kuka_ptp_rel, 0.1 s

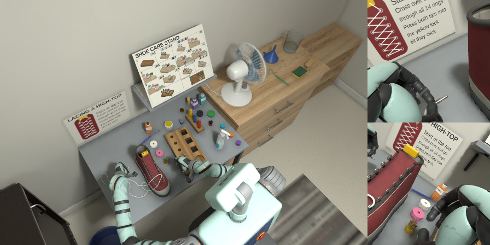R joints 33 15 -37 130 35 -117 96, 459 -26 146, 24 26 -94, 97 -5 23, 6, tips 15 26 91, 15 53 92, 5 36 62. L joints 41 35 -18 87 63 -68 51, 641 187 88, 8 -42 -90, -100 1 -9, 0, tips 15 -31 90, 16 -44 92, 6 -37 57. Torso joints 233. Base. Camera -18 365 1505, 42 -36 -83, -62 -78 3

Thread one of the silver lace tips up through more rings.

R: PTP_REL {A1 0.95, A2 0.53, A3 -3.40, A4 -1.44, A5 -6.48, A6 4.33, A7 0.28}
R: GRIP(5.9)
L: PTP_REL {A1 -2.23, A2 1.30, A3 0.92, A4 3.37, A5 1.48, A6 0.37, A7 -0.07}
L: GRIP(0.5)
L: SET_thumb({thumb_x 0.7, thumb_y -1.1, thumb_z -0.2})
L: SET_middle({middle_x 0.1, middle_y 0.0, middle_z -1.3})
